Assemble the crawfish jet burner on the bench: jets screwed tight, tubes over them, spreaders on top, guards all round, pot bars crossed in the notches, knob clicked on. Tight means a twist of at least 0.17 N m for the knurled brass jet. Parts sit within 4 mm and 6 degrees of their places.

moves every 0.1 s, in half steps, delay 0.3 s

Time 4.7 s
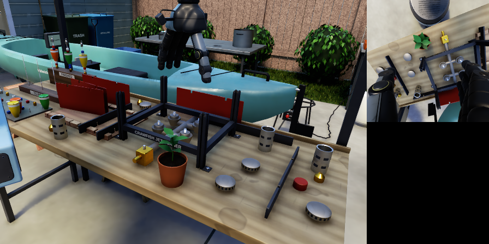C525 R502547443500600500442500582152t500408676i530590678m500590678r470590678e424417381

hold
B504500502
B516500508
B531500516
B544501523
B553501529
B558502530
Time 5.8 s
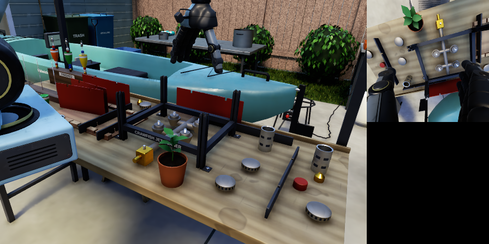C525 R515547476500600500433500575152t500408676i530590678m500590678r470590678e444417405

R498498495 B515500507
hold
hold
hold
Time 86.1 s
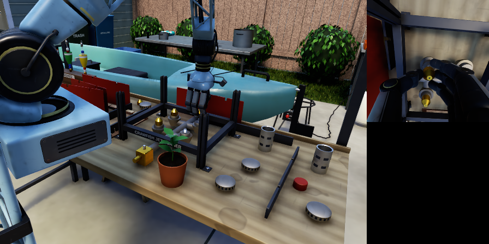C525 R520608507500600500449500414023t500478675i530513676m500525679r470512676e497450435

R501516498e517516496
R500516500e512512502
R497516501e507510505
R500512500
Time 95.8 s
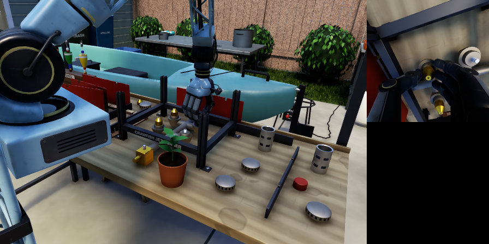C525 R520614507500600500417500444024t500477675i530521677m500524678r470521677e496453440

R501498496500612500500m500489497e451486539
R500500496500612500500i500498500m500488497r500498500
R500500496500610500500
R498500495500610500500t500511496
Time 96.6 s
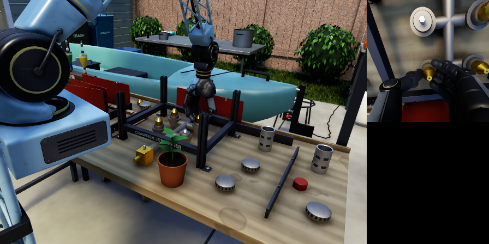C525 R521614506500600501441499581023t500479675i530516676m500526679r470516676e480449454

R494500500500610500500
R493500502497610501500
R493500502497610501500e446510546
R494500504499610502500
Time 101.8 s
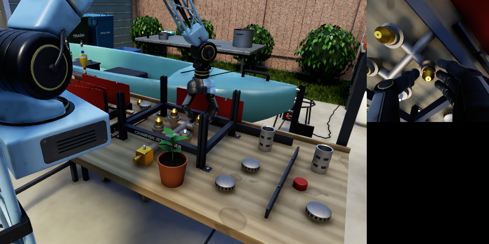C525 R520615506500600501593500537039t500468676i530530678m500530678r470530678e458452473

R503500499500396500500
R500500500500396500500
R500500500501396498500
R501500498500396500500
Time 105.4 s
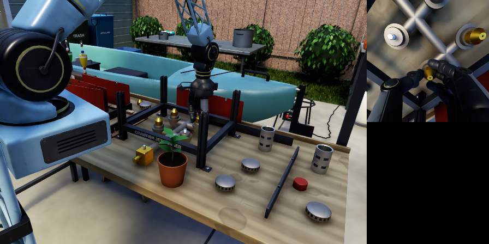C525 R520615505500600501498499600023t500481675i530508674m500527679r470508674e472449460

R494500504499604502500t500520492i500499500m500474492r500499500
R494500504499604502500e447514544
R496500505497604501500
R495500507497604501500
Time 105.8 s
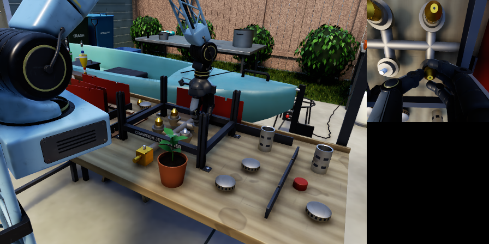C525 R519614505500600502576499565023t500481675i530507674m500527680r470507674e464450467

R498500506497602501500
R500500506499600502500t500520491i500498500m500472491r500498500
R500502506499600502500
R500500504499600502500
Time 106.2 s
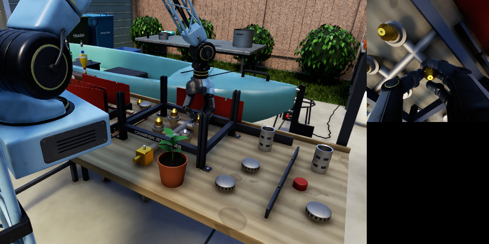C525 R519614506501600501600499503023t500481675i530507674m500527680r470507674e453453476

R502500505499598502500
R503502503501596503500e466530534
R503500503501596503500
R502502501501596503500m500473491
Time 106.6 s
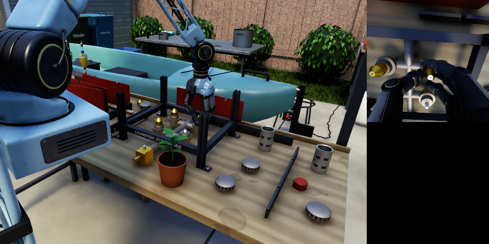C525 R519614507501600500576499435023t500481675i530505674m500527680r470505674e444459484

R497504497500596504500
R493502495500596504500m500469489r500499499
R495502496500596504500e468536528
R493504497500596504500t500522489m500474492
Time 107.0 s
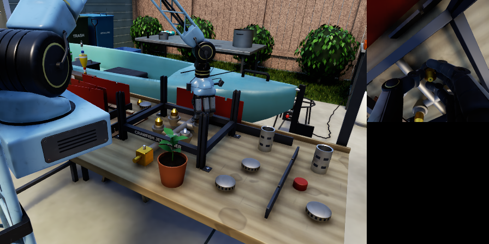C525 R521614508501600501518500402022t500482675i530505674m500528680r470505674e437465490

R490504498500596504500
R489504502501596503500t500511496m500487497r500497499
R486504503501596503500t500499500m500501500r500496499
R486504508503592503500i500501500r500494498e473532520
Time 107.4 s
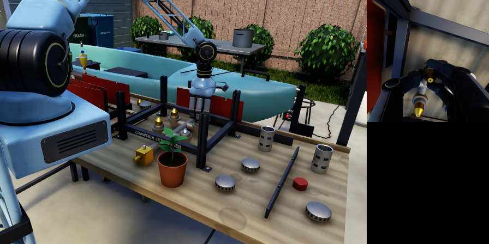C525 R523614507501600500453500412020t500483675i530505674m500526680r470510675e432472495

R492504503501580503500t500499500m500500499r500497499e481530516
R496504500501562503500i500502500m500499499
R499504497501534503500t500500499i500502500m500499499r500502500
R499504497499512502500t500496499i500506500m500503499r500506500
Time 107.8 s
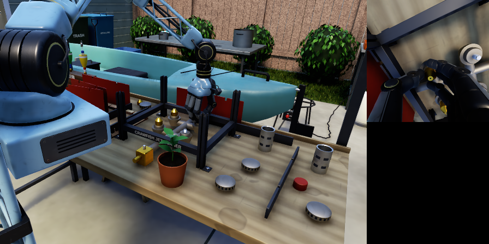C525 R521614507501600500410501457027t500480675i530506674m500530681r470508674e426478499

Rt500491500i500516502m500505498r500515502
R501502498500500500500t500486501i500519503m500505498r500518503
Rt500490501i500516503m500502499r500515503
Rt500496501m500499500
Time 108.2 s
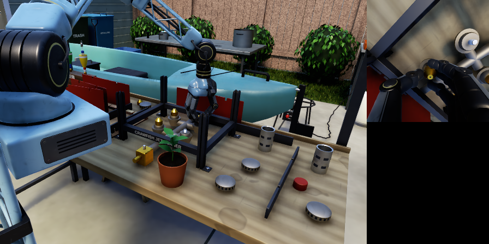C525 R521614507500600500404500472032t500476675i530513674m500532679r470514675e425479499

R498498499i500505502m500497500r500504501
R497490501500498500500i500503501m500496500r500502500
R497476501500494500500
R497458503500482500500r500501500
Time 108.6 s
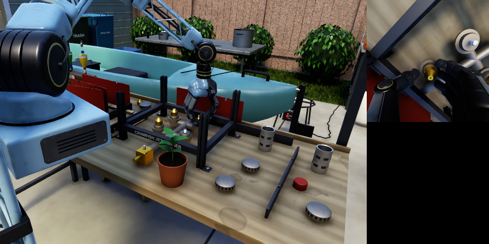C525 R521614507500600500404500472042t500467676i530528678m500533678r470528678e426479499

R492444510500468500500t500501500i500499500e483464483
R483432521500450500500i500499500m500499500e477454476
R471428536500432500500e471446470
R458430548500420500500
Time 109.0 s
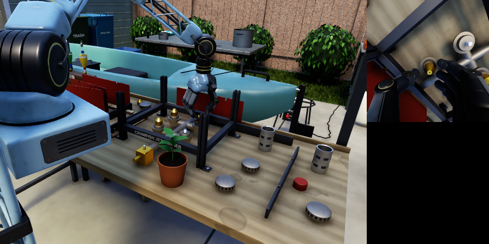C525 R520606508500600501409501459039t500468676i530530678m500530678r470529678e424473496

R447438559500412500500
R439444569500408500500
R436446572500408500500
R435446574500410500500e473462468
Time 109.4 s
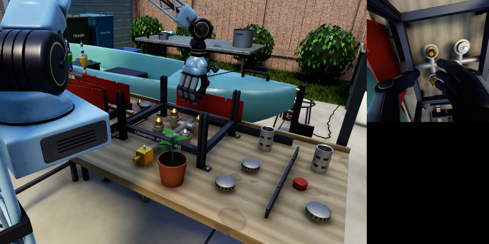C525 R510590520500600501453501412037t500468676i530529678m500529678r470530678e417461489

R435446574500410500500e478468472
R433450575500408500500e484470475
R433456575502406501500e492474476
R432464577502404501500e498482482
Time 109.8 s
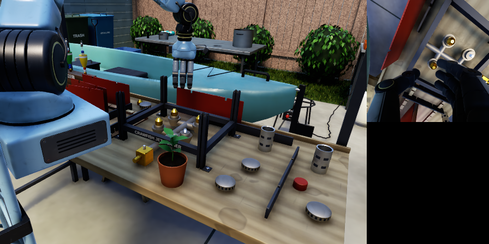C525 R496578536500600500520500402037t500468676i530529678m500529678r470530678e412452482

R431472579502402501500e502490490
R429482580500400500500
R428492582500400500500
R428502582501400503500
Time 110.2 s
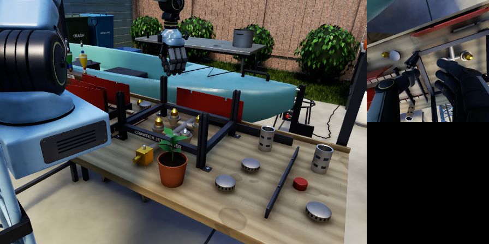C525 R483572551500600500574500433037t500468676i530529678m500529678r470530678e410448478

R430516578501400503500
R434532573502404501500
R434544571502410501500e504538534
R439556569502414501500
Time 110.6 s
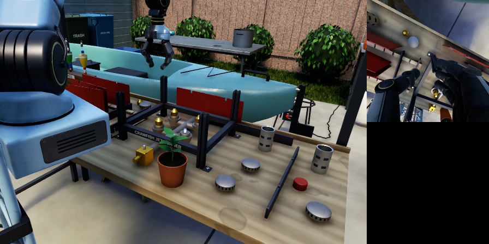C525 R468572568500600499600500503037t500468676i530529678m500529678r470530678e412451481

R441568565502418501500
R446574563502422501500
R450574558502426501500
R458578548502438501500
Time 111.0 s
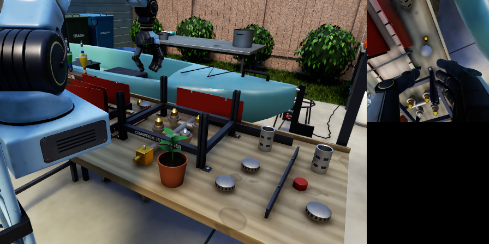C525 R454584584500600499577501563037t500468676i530529678m500529678r470530678e414460489

R467580537502452501500
R478572524502468501500
R488560515502480501500
R494542504
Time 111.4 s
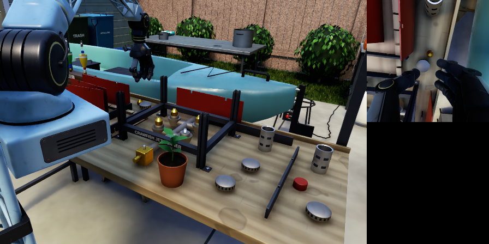C525 R444602595500600499537501593037t500468676i530529678m500529678r470530678e416474497

R498528499
hold
hold
R500500500
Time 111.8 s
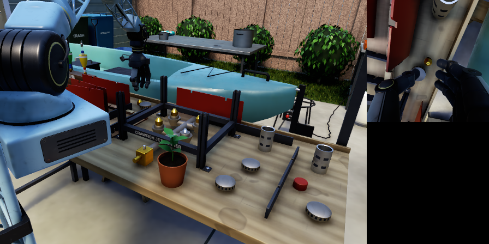C525 R443610596500600499531501595037t500468676i530529678m500529678r470530678e417480501

hold
hold
R501506498
R501516498
R501532498e493520508
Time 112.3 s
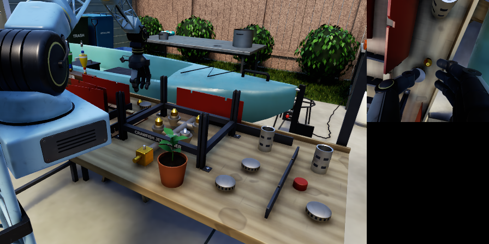C525 R443611597500600499532500595037t500468676i530529678m500529678r470530678e417481501

R501546498
R498558499
R500562500t500502500i500498500m500497500r500498500
R500560500t500505500i500495500m500495500r500495500
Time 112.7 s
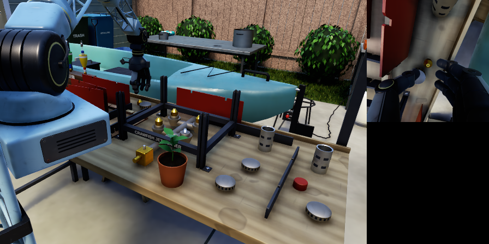C525 R443617596500600499532501595037t500468676i530529678m500529678r470530678e416485502

R500550500t500505500i500495500m500495500
R501530498t500501500i500499500m500499500r500501500
R501514498t500504499i500498500m500498500r500499500
Rt500509498i500496499m500495499r500496499
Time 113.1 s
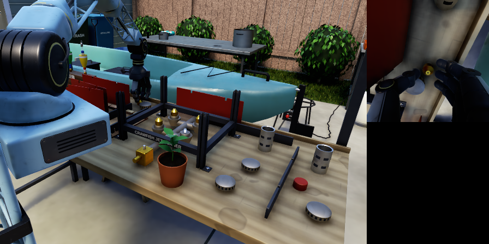C525 R443629596500600499532501595031t500471676i530526678m500526678r470527678e417493506

Rt500512496i500494498m500493498r500493498
hold
Ri500496499m500491497r500496499
Rm500489497
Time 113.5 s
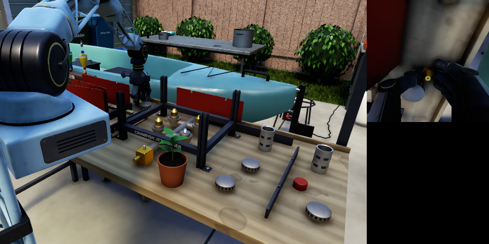C525 R443632596500600499532500595025t500477675i530521677m500525678r470523677e417494506

Rt500507498i500498500r500498500
hold
Ri500499500m500488497r500499500
Rr500499500
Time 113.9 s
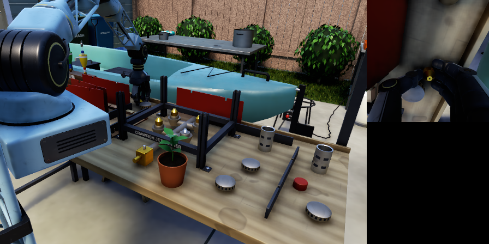C525 R443632596500600500532500595024t500478674i530517676m500525679r470518676e417494506

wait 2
R500496500
R500488500
R500472500
R501456498
R501436498
R503420497500498500500
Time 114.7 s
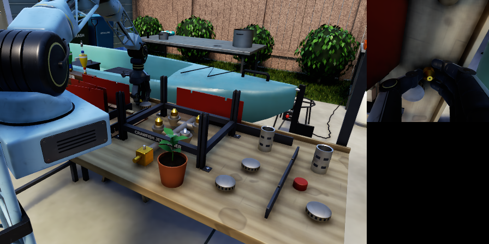C525 R443629596500600500532500595024t500478674i530517676m500525679r470518676e417492505

R508410490500490500500
R513410477500482500500i500499500m500487496r500499500
R521414461500472500500e508426462
R528422449498462499500e515422456
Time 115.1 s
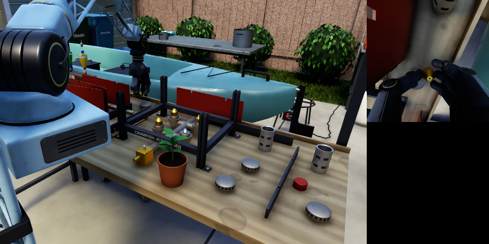C525 R443616596500600500530500595024t500478674i530517676m500525679r470518676e418481501

R536430434498452499500e530420449
R543436426498446499500e539420442
R543440420497442501500e541422438
R543440420497440501500e539426436
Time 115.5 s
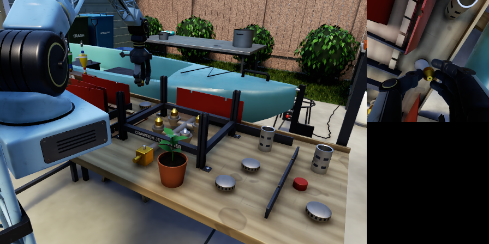C525 R449596585501600500502500600024t500478674i530516676m500525679r470517676e421463491

R544442418498440499500
R547446417498438499500
R547452415498436499500
R548464413497436501500
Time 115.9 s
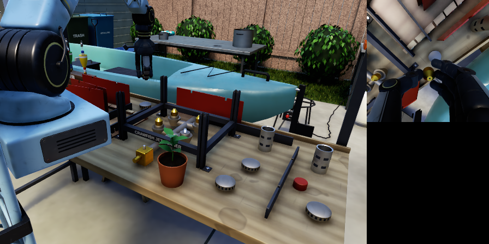C525 R458584568501600500459500591024t500478674i530516676m500525679r470517676e430447476

R548480413497436501500
R551496412498434499500
R549514410498432499500
R549526412499432502500m500486495
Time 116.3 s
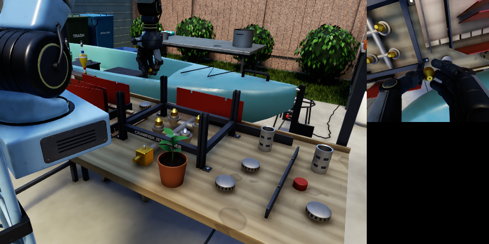C525 R467576552501600500425500566024t500478674i530516676m500525679r470517676e439435461

R549536412499434502500
R548540413498434499500e543492465
R546542413498434499500e544496470
R546544413500434500500e549500467
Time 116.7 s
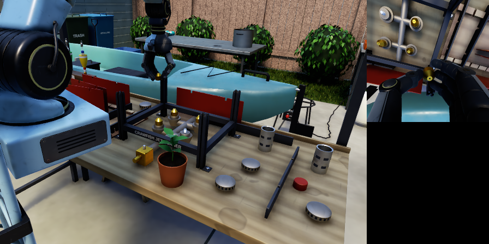C525 R478580532500600501402500522023t500478674i530516676m500525679r470517676e450431450

R549544412500434500500e555502463
R549542412500434500500
R546542413498434499500
R545544415498436499500
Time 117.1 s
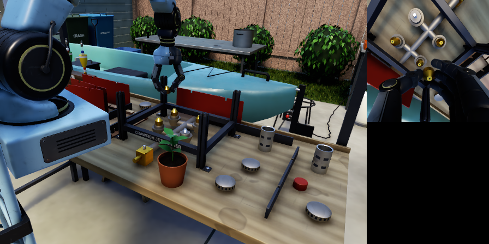C525 R488589513500600501404500472023t500478674i530516676m500525678r470517676e460430443

R543544420500436500500
R540542428500440500500
R532538439500450500500e558520464
R523530457500460500500e557520464
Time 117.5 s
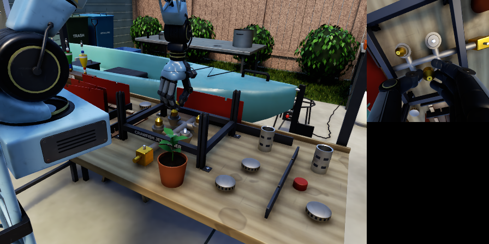C525 R498599495500600500428500430023t500478674i530516676m500525678r470517676e474433435

R514522473500474500500e542518473
R508514486498484499500e527514487
R502508494
hold
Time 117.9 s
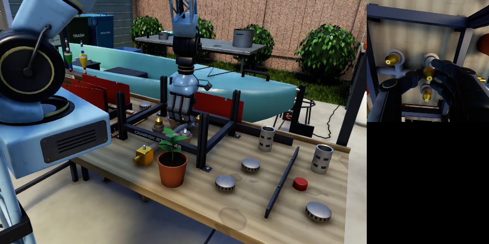C525 R504606483500600501457501410023t500478674i530516676m500525678r470517676e485437427

hold
hold
R500502500
R501508498e512508496
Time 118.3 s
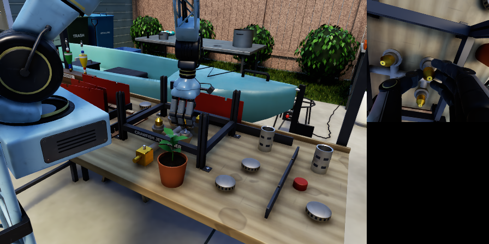C525 R505608482500600500461500408023t500478674i530516676m500525678r470517676e487438427

R501514498e519512496
R501518498e517514500
R500518500e516514502
R498516499t500507499m500485495e515512499
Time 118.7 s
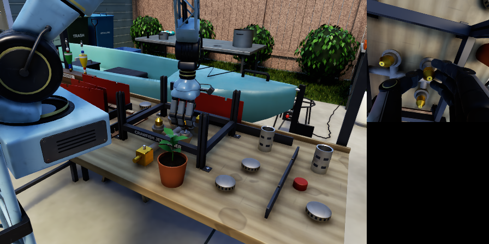C525 R505610482500600500461500408023t500478674i530516676m500525678r470517676e489439427

R501510498e513508499
R501506498e512506496
R500504500
Rt500510497i500499500r500499500
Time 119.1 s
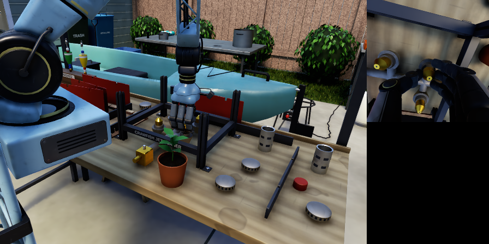C525 R505613482500600500461500408024t500477676i530516676m500524678r470517676e492442427

hold
hold
R500502500502524501500t500511497i500499500r500499500e504502495
R500502500502552501500i500498500m500485496
R500502500500580500500r500499500
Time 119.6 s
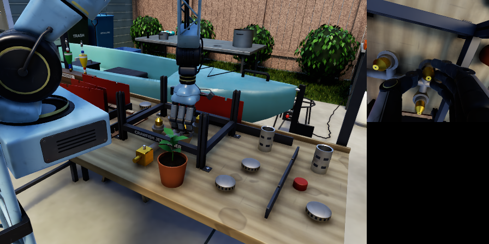C525 R505613482500600500459500409023t500477676i530515676m500524678r470516676e493442426

R500502500500600500500t500512496m500484495
R502502501500610500500
R503502499500612500500
R503502499500612500500
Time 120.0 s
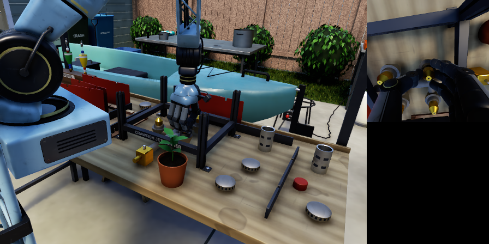C525 R505614481500600500414500450023t500478676i530513676m500524678r470515676e489441430

R501502498500610500500
R501502498501610498500
R499502497501612498500
R498502499500612500500
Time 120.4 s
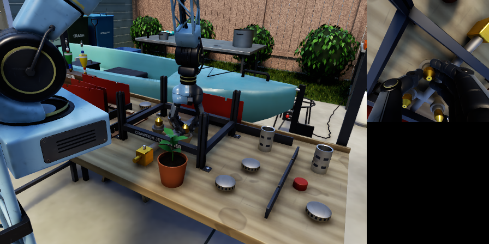C525 R505614481499600500404499529023t500479676i530513676m500525678r470515676e482439437

R498502499500610500500
R496502499500610500500
R496502499500612500500
R496502499497612501500
